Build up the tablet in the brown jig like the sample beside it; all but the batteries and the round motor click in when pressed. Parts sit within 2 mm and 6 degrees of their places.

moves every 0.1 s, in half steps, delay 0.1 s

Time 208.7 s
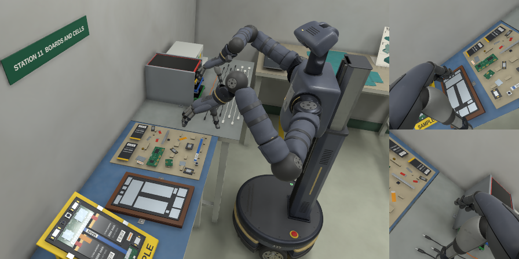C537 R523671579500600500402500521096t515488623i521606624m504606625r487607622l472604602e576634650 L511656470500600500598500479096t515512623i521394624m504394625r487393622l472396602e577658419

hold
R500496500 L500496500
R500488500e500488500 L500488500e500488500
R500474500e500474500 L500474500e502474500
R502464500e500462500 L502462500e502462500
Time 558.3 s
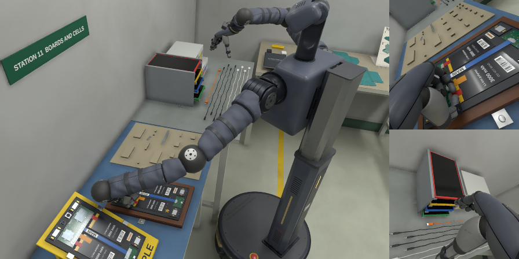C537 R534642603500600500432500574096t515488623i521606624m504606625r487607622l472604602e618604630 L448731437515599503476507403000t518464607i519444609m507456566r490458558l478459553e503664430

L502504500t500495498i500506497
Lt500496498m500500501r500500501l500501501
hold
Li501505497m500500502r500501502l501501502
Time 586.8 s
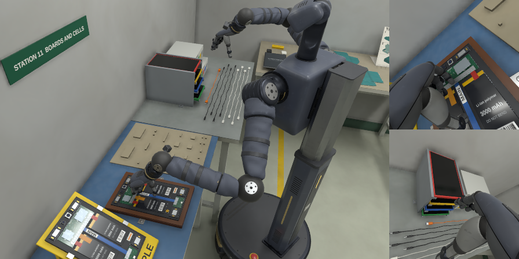C537 R536641603500600500432500573096t515488623i521606624m504606625r487607622l472604602e618604630 L458725445510599497596489474048t515499623i515415626m507457574r490460566l479461560e551682416

L503476503499500496500t501507499i501492498
L522464507500500500500i498497499
L541454511501500504500i497501500
L555446514502498508500
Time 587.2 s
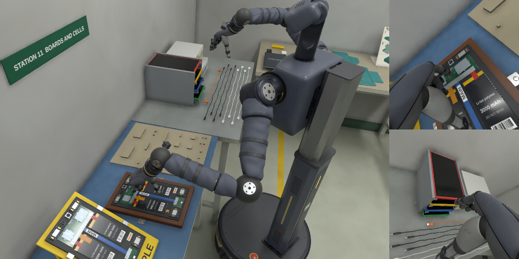C537 R534642603500600500432500574096t515488623i521606624m504606625r487607622l472604602e618604630 L459722446513599496596486474072t516512623i518393623m507457574r490460566l479461560e551681415

L559442517502498510500
L561440517502498508500
L561438517504498507500
L562438519504498507500
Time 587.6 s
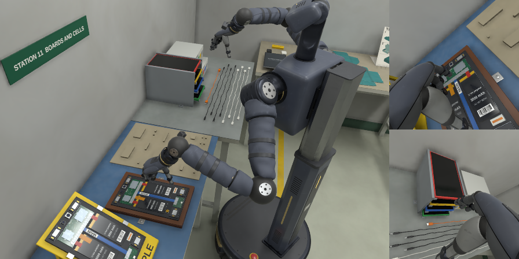C537 R534641603500600500432500574096t515488623i521606624m504606625r487607622l472604602e618604630 L472709449507600498597493476072t515513623i516395623m507457574r490460566l479461560e563680414

L555446516502498508500
L541458511501498506500
L526476506
L511490504
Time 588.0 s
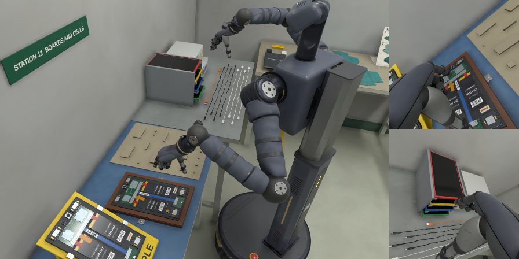C537 R535641603500600500432500574096t515488623i521606624m504606625r487607622l472604602e618604630 L483697453500600499597499477072t515513623i516395623m507457574r490460566l479461560e572680414

L502498502500500500500
hold
hold
hold
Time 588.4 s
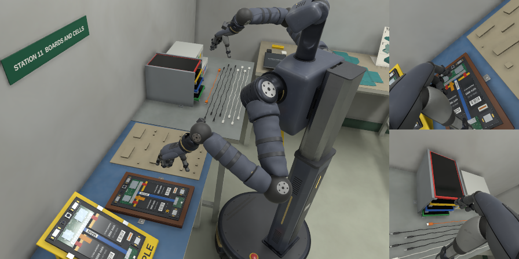C537 R534642603500600500432500573096t515488623i521606624m504606625r487607622l472604602e618604630 L484696453500600500597500478072t515513623i516395623m507457574r490460566l479461560e573679415

hold
hold
hold
hold
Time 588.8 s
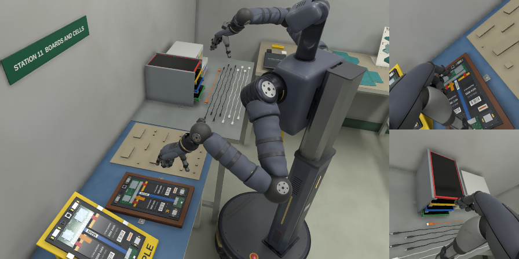C537 R535642603500600500432500574096t515488623i521606624m504606625r487607622l472604602e618604630 L484696453500600500597500478072t515513623i516395623m507457574r490460566l479461560e573679415

hold
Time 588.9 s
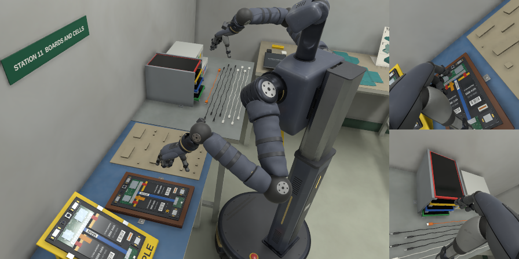C537 R535642603500600500432500574096t515488623i521606624m504606625r487607622l472604602e618604630 L484696453500600500597500478072t515513623i516395623m507457574r490460566l479461560e573679415

hold
hold
hold
hold
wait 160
done
